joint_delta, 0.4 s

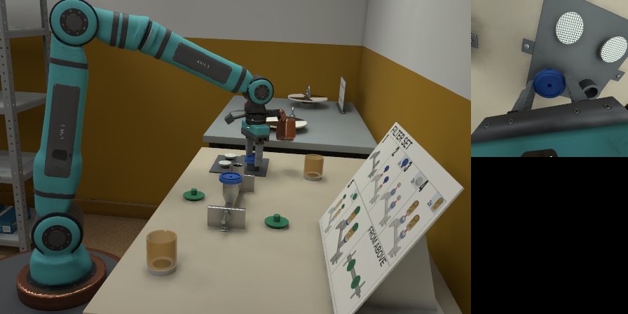R joints 7 3 111 0 66 -7, 655 -77 821, 0 0 -100, 0 100 0, 56. Camera 24 -1354 1273, 39 87 -30, 92 -39 4

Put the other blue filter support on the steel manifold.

R507484472500545493492
